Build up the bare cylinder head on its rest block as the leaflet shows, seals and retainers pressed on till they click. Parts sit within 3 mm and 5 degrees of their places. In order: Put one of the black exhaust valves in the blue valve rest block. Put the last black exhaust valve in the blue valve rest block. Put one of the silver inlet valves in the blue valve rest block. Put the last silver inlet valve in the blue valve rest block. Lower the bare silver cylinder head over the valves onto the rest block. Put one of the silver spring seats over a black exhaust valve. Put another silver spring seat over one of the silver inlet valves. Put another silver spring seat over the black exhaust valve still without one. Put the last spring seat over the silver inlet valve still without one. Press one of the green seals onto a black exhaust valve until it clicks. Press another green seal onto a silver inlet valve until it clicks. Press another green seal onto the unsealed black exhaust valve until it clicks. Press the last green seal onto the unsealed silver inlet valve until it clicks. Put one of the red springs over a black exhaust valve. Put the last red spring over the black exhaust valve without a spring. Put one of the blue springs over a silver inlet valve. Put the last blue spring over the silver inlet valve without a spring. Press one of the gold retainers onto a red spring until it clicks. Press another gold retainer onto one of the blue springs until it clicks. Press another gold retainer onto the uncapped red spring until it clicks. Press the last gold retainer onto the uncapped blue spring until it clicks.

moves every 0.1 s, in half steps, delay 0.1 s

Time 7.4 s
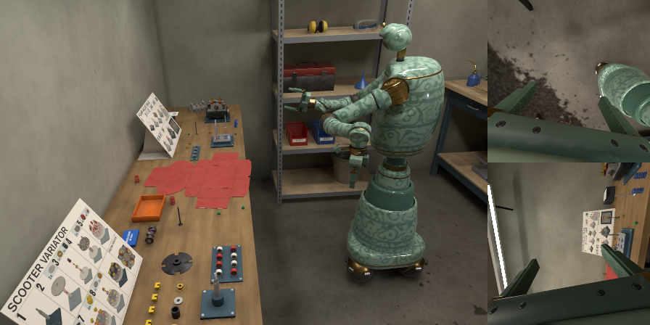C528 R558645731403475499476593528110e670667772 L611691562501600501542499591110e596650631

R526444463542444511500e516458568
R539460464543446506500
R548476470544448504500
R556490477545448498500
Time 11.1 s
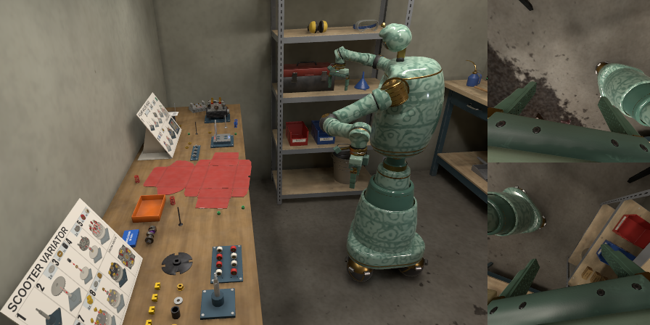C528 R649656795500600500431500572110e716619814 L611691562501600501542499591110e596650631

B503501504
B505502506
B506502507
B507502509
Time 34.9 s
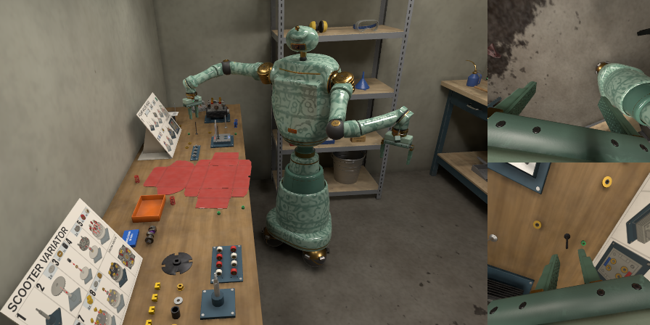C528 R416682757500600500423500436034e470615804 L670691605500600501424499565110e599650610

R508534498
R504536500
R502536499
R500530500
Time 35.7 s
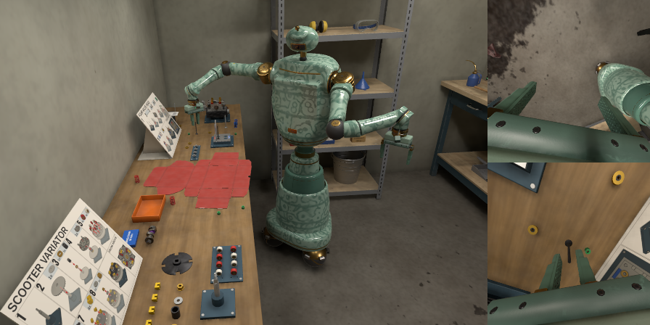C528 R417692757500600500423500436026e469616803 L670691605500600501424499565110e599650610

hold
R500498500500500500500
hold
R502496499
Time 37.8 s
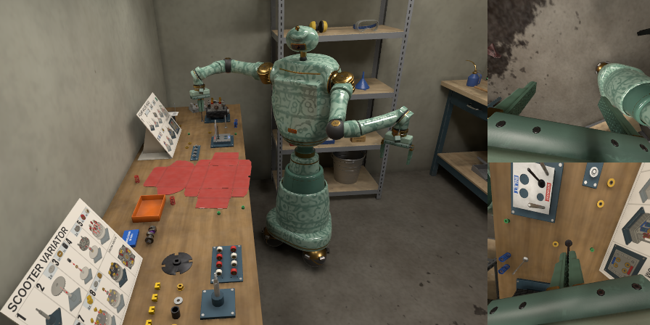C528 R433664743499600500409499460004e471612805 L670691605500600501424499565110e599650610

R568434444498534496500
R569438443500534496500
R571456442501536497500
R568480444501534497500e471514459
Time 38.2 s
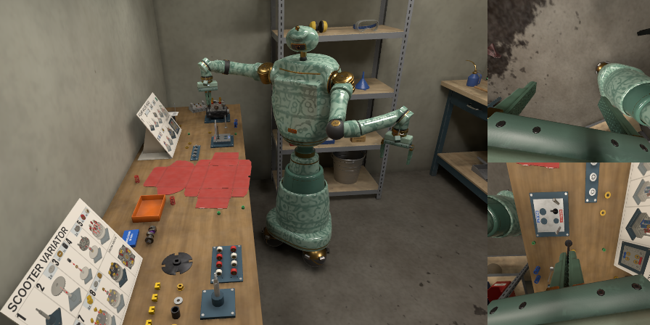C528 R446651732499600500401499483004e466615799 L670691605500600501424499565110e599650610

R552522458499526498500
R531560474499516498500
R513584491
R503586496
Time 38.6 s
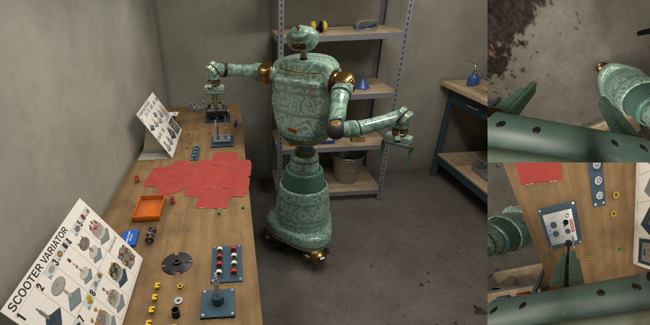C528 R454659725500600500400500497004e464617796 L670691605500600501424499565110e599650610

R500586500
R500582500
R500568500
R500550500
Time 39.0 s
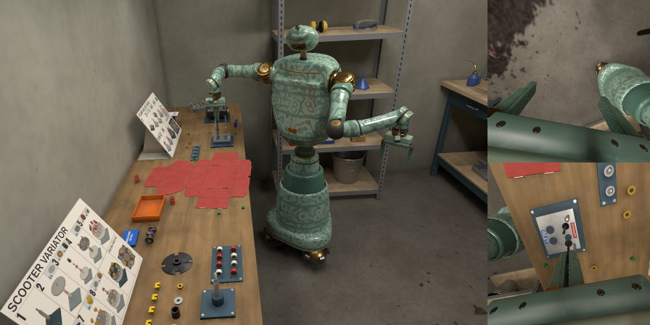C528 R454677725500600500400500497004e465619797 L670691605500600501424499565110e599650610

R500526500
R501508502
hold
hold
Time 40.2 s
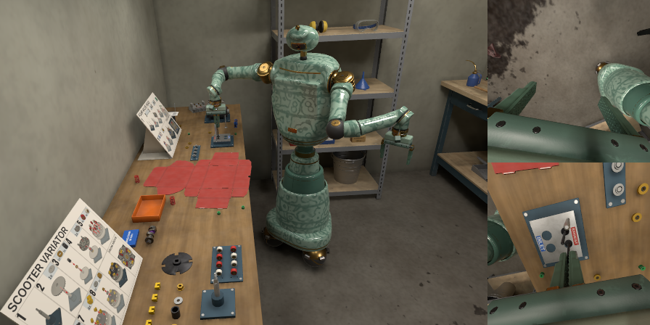C528 R454685724500600500400500497004e464622795 L670691605500600501424499565110e599650610

hold
R501502502
R502500504
hold
R503500505
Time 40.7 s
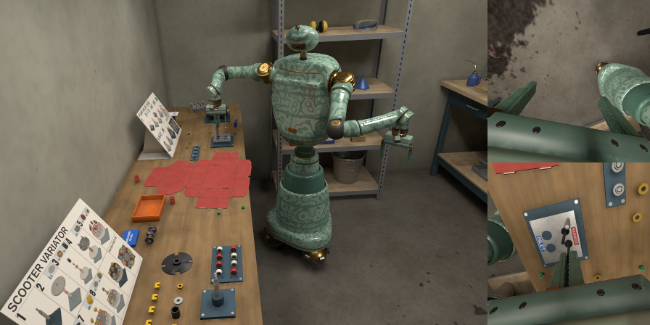C528 R454685724500600500400500497004e464622795 L670691605500600501424499565110e599650610

hold
R500502504
hold
R500502500
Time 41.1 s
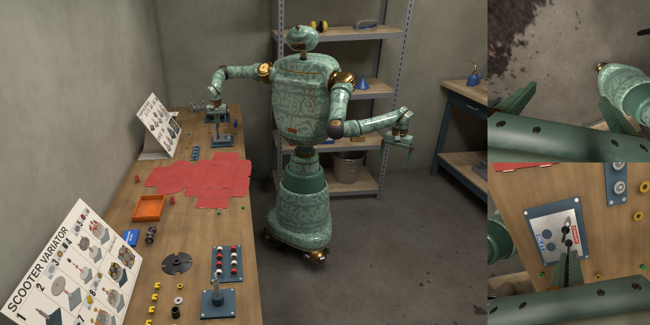C528 R454686725500600500400500497004e465621796 L670691605500600501424499565110e599650610

R499502498
hold
hold
hold
R503500501500500500512
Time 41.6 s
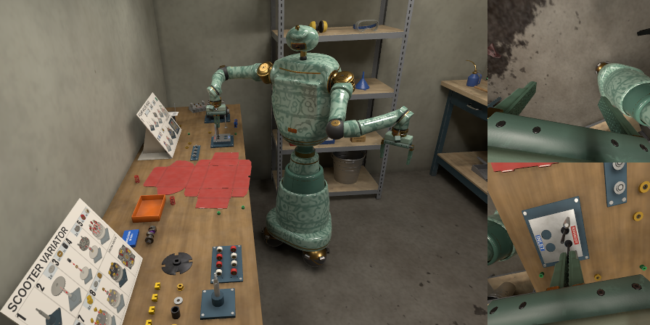C528 R454686725500600500400500497004e465622796 L670691605500600501424499565110e599650610

hold
hold
hold
hold
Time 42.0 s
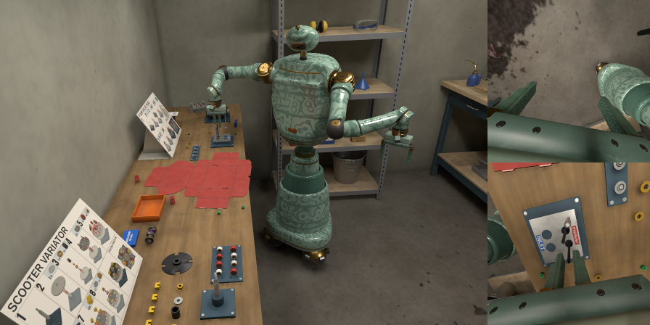C528 R454686725500600500400500497016e465622796 L670691605500600501424499565110e599650610

hold
hold
R500496500
R500480500
R500460500
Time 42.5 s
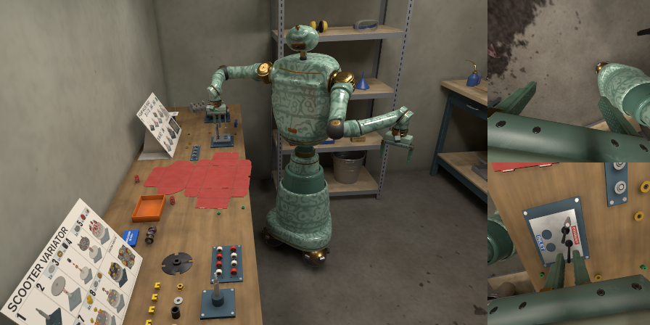C528 R454686725500600500400500497016e465622796 L670691605500600501424499565110e599650610

R501430502
R503412510
R505424538500502500500
R511452569500504500518e543452561
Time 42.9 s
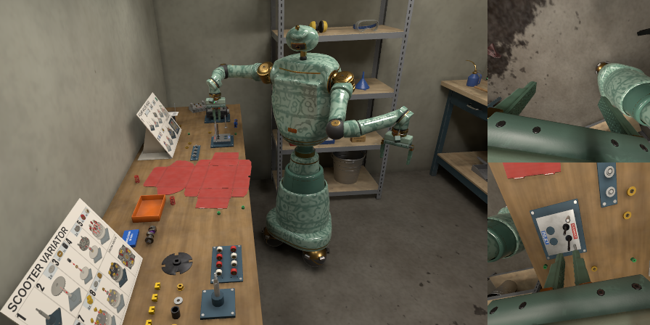C528 R454673725500600500400500497016e465618797 L670691605500600501424499565110e599650610

R515486592500506500500e566446578
R517514600500506500500e579448577
R516528603500506500500e586454573
R516534603500506500500
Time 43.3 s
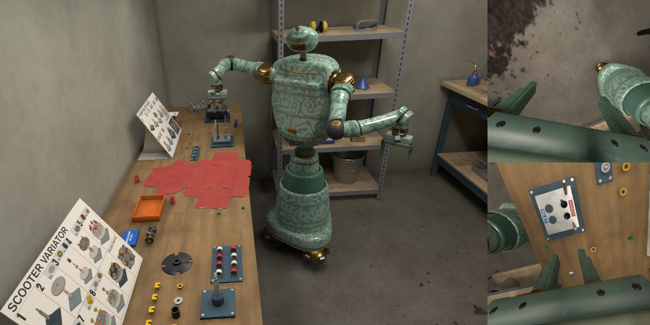C528 R457668742500600500400500500034e478608812 L670691605500600501424499565110e599650609

R515534601500506500500
R515534601502506499500
R514534600502506499500e582486537
R514532595501506502500e578496530
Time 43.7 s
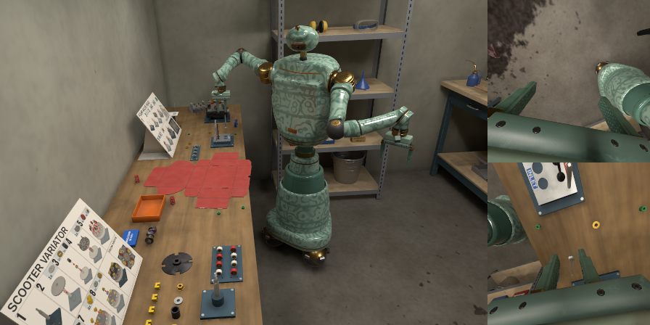C528 R460676764500600499400500505034e496600823 L670691605500600501424499565110e599650610

R512526576501506502500e559500520
R507516551e539498513
R505508525
hold
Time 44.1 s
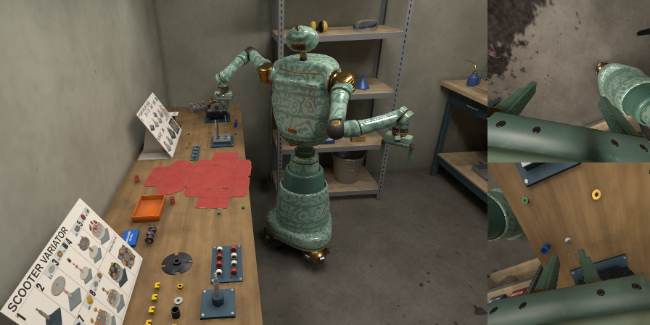C528 R463682780500600500400500509034e510600829 L670691605500600501424499565110e599650609

R500500500
hold
hold
hold
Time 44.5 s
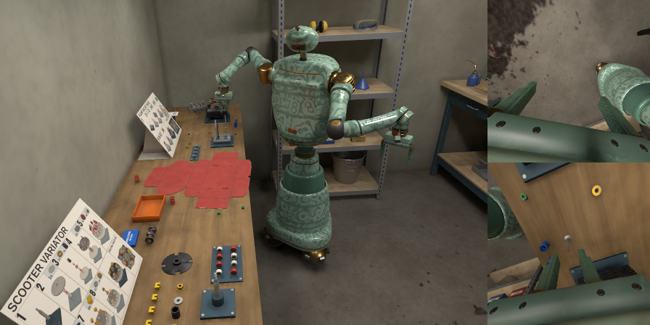C528 R463682781500600500400500509034e510600829 L670691605500600501424499565110e599650609

R501514502500500500492
R503530501
R503538501
R500538500
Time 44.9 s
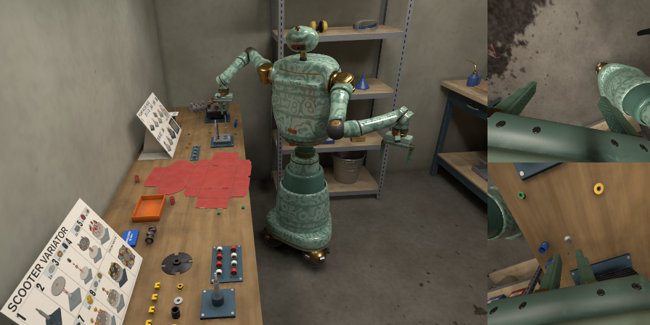C528 R464686781500600500400500509026e509601829 L670691605500600501424499565110e599650609

R500536500e486518499
R500530500e488518500
R500518500
hold
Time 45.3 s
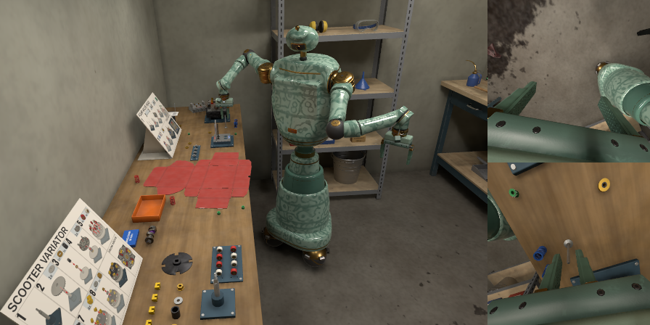C528 R463693781500600500400500509026e506604828 L670691605500600501424499565110e599650610

hold
R500498500500500500474
hold
hold
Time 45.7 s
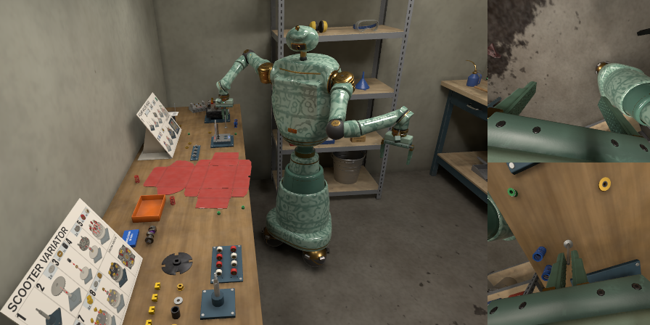C528 R463693781500600500400500509004e506604828 L670691605500600501424499565110e599650610

hold
R500498500
R500484500
R503472501
R503464501
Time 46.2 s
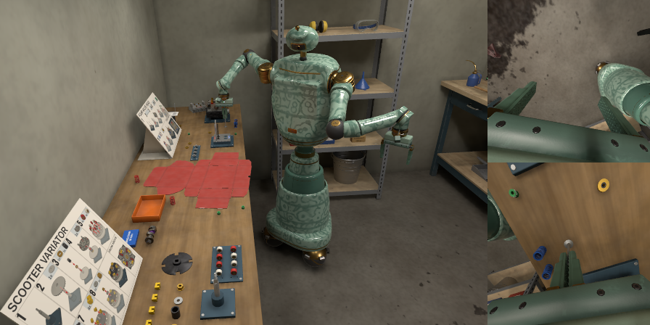C528 R463691781500600500400500509004e506604828 L669691605500600501424499565110e599650610

R502466499
R500478500
hold
hold
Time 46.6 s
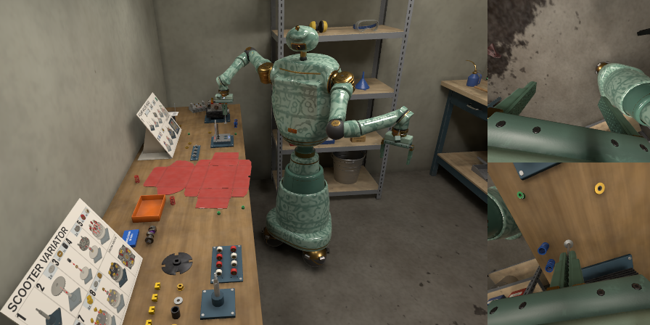C528 R464686781500600500400500509004e509601829 L670691605500600501424499565110e599650610

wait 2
R500484491e500502500
R501468477
R504454450500498500500
R505448426499496498500
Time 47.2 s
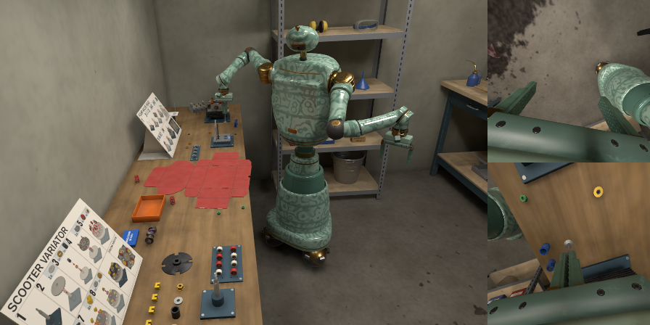C528 R464681778500600500400500508004e507599828 L670691605500600501424499565110e599650610

R503444411499494498500
R503444407499494498500e431504470
R505444406499494498500e425512464
R505444406e420516455
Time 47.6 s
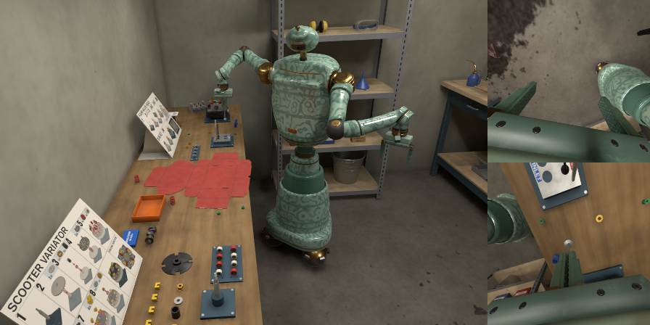C528 R464670759500600500400500504004e493599821 L670691605500600501424499565110e599650610

R506448403500496500500e412526444
R505452401500494500500e406542433
R504458400499494498500e402564417
R506468399499494498500
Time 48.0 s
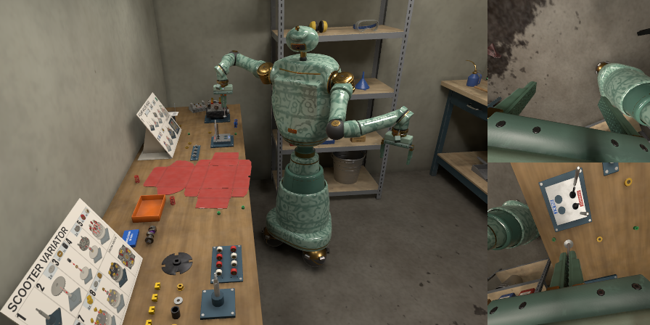C528 R465660742500600501400500501004e479604812 L670691605500600501424499565110e599650610

R504492400
R503520409500496500500
R503550439
R502574471498498501500
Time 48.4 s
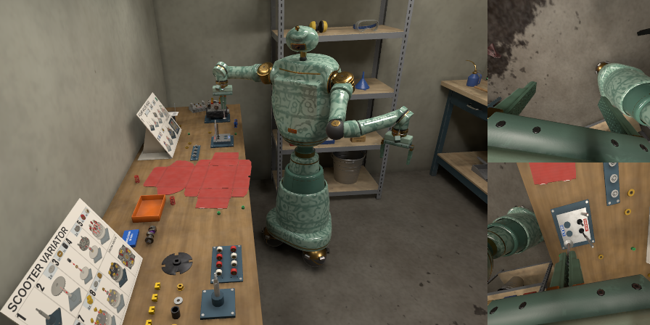C528 R465660719500600501400500497004e461625788 L669691605500600501424499565110e599650610

R501586493
R500586500
R500572500
R500552500
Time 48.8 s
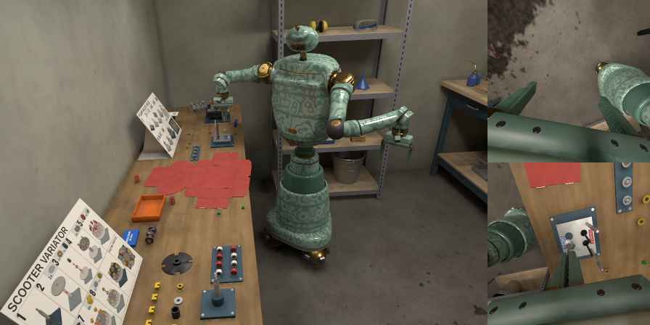C528 R465677718500600500400500497004e462631789 L670691605500600501424499565110e599650610

R501528502
hold
hold
hold
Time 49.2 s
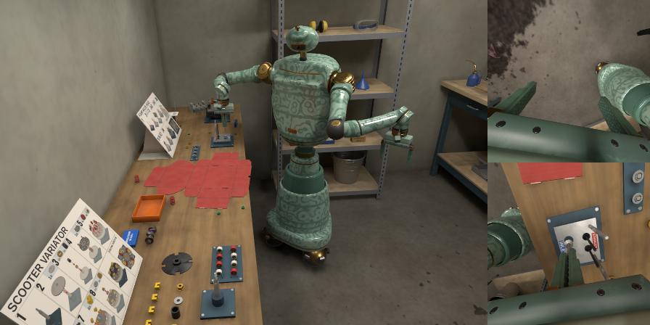C528 R465682718500600500400500497004e463632790 L670691605500600501424499565110e599650610

R499504498
R497510495
R499512494
R500512496
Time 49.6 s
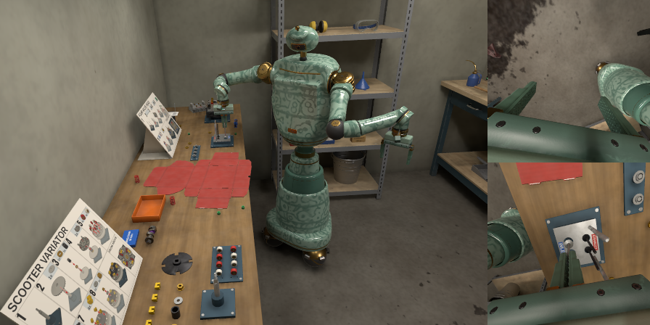C528 R465684717500600500400500497004e463633789 L670691605500600501424499565110e599650610

R498510496
R499508498
hold
hold
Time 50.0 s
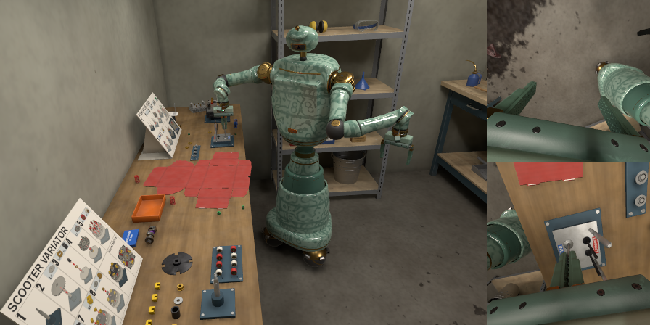C528 R465686716500600500400500497004e463634788 L670691605500600501424499565110e599650610

hold
R499502498
R499504498
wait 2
R501502502
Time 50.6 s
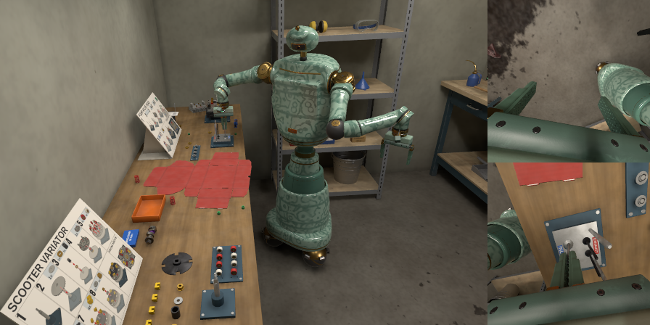C528 R465686716500600500400500497004e463634788 L670691605500600501424499565110e599650610

R502500504
hold
R502500504
R502500504
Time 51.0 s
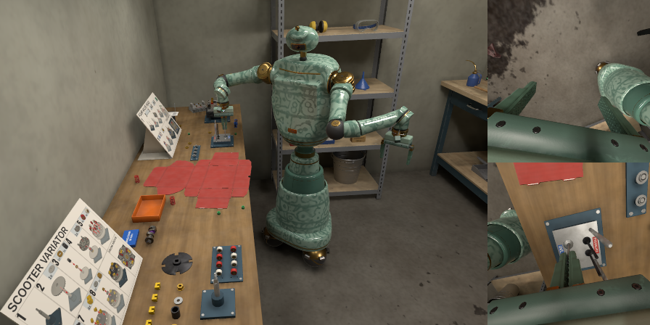C528 R465686716500600500400500497004e463634789 L670691605500600501424499565110e599650610

R502500504
R501502502
R500502500
R500502500
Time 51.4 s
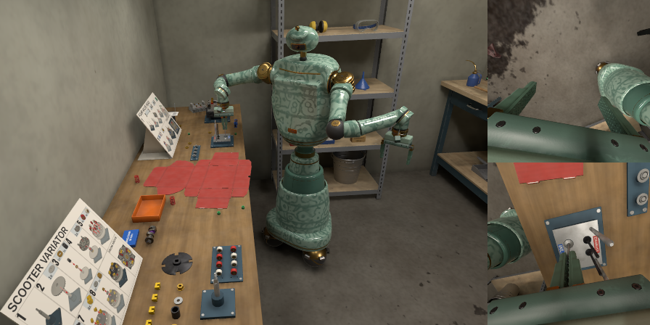C528 R465687717500600500400500497004e463634789 L670691605500600501424499565110e599650610

hold
R500500500
hold
R500500500500500500513
hold
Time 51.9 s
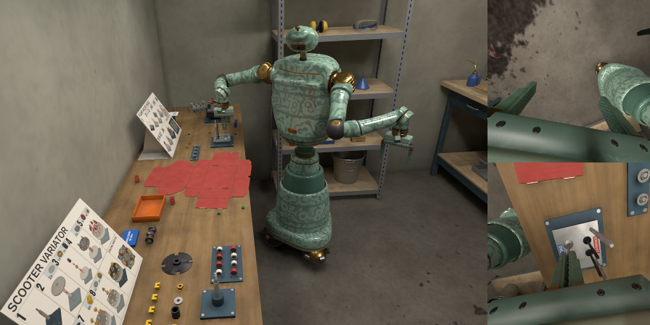C528 R465687717500600500400500497009e463634789 L670691605500600501424499565110e599650610

hold
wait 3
R501478502
R501452502
R496422502500502500500
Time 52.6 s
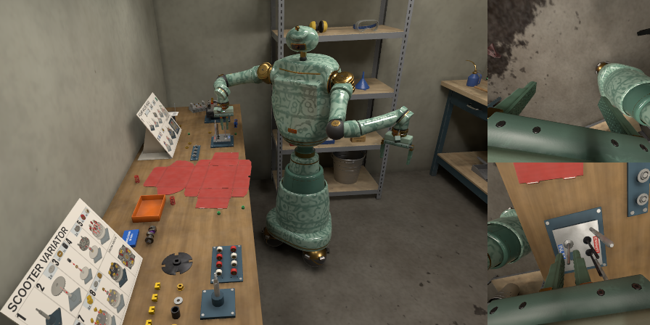C528 R465685717500600500400500497017e463633789 L670691605500600501424499565110e599650610

R490408508500508500500
R471424518496520500500
R452454529493530499518
R440482536493536499500
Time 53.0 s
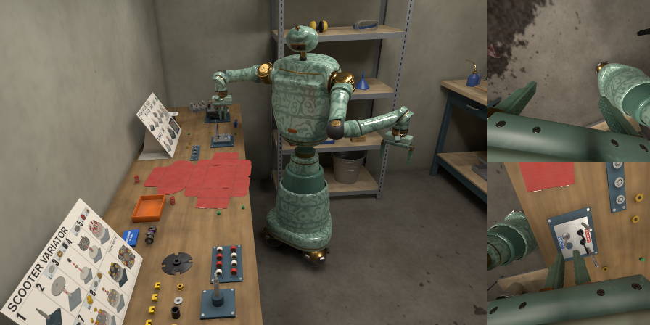C528 R462669718499600498400499504017e462626791 L670691605500600501424499565110e599650610

R436498538494538501500
R438504537494538501500
R440504536493538504500
R438504537493538504500
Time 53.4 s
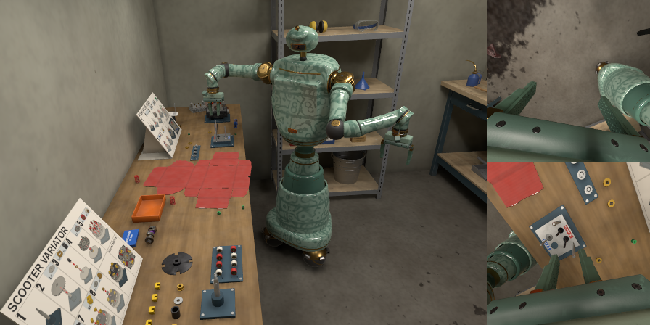C528 R450667726499600494405500530035e467617800 L670691605500600501424499565110e599650610

R436506538493538504500
R436512538493538504500
R436516538496540505500
R439520538497538506500
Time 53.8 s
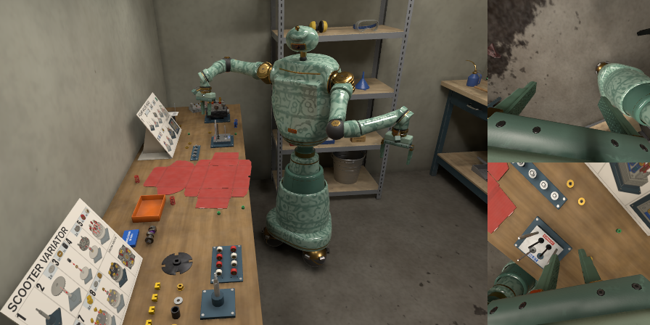C528 R435670735493599490419500558035e471609805 L670691605500600501424499565110e599650610

R436522538497538506500
R436522538495538507500
R439522538495538507500
R437522539495538507500
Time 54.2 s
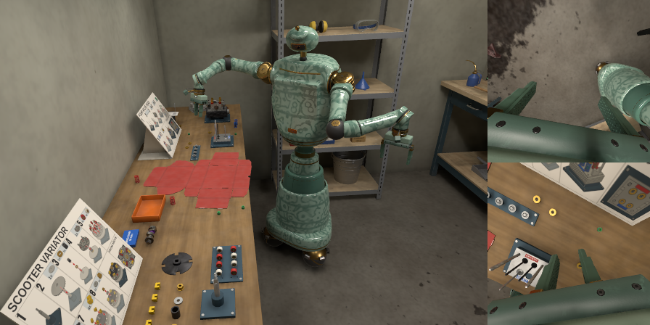C528 R422674743486599490438499579035e472608805 L670691605500600501424499565110e599650610

R439522538497538506500
R439524538497538506500
R441522537497536506500
R452516529496530505500
